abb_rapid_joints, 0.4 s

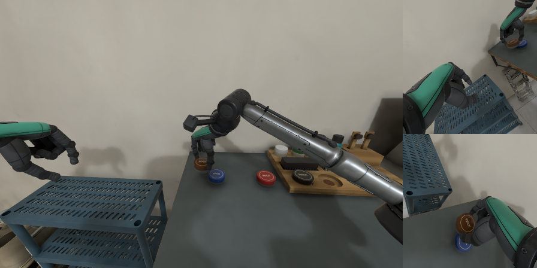R joints 96 18 -65 84 66 -77 21, 602 53 73, 0 0 -100, 76 65 0, 32, tips 15 14 124, 15 78 126, 7 45 63, -10 43 56, -22 42 51. L joints 90 112 -49 132 104 -55 19, 432 329 159, 23 -15 -96, -95 16 -25, 14, tips 15 -26 124, 15 -68 125, 6 -43 74, -10 -40 66, -21 -39 60. Torso joints 158. Base. Head 6 10. Camera 204 10 342, 91 10 -40, 10 -99 -2
T_ROB_R: MoveAbsJ [96.2,17.8,-64.5,83.9,66.2,-77.1,20.9], vmax, fine, tool0;
T_ROB_R: g_MoveTo 32.4;
T_ROB_R: Set_thumb [15.3,14.1,124.3];
T_ROB_R: Set_index [15.2,78.2,125.6];
T_ROB_R: Set_middle [6.5,44.7,62.8];
T_ROB_R: Set_ring [-10.5,42.9,55.8];
T_ROB_R: Set_little [-21.9,41.5,51.2];
T_ROB_L: MoveAbsJ [89.7,111.6,-49.2,132.3,103.8,-55.1,19.2], vmax, fine, tool0;
T_ROB_L: g_MoveTo 14.5;
T_ROB_L: Set_thumb [15.0,-26.1,124.3];
T_ROB_L: Set_index [15.2,-67.8,125.4];
T_ROB_L: Set_middle [6.4,-43.4,74.3];
T_ROB_L: Set_ring [-10.0,-40.2,65.9];
T_ROB_L: Set_little [-21.2,-38.9,59.6];
Set_torso [157.5];
Set_base [0.0,0.0,0.0];
Set_head [6.0,10.0];

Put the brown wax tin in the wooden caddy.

T_ROB_R: MoveAbsJ [92.9,30.8,-59.3,91.5,71.0,-79.0,14.3], vmax, fine, tool0;
T_ROB_R: g_MoveTo 17.3;
T_ROB_R: Set_thumb [16.2,29.2,122.1];
T_ROB_R: Set_index [16.6,62.3,123.4];
T_ROB_R: Set_middle [6.5,44.9,63.4];
T_ROB_R: Set_ring [-10.7,43.3,55.6];
T_ROB_R: Set_little [-21.3,41.1,52.1];
T_ROB_L: Set_thumb [15.0,-26.3,124.2];
T_ROB_L: Set_index [15.2,-68.0,125.2];
T_ROB_L: Set_middle [6.4,-43.5,74.5];
T_ROB_L: Set_ring [-10.0,-40.1,65.9];
T_ROB_L: Set_little [-20.9,-38.9,59.6];
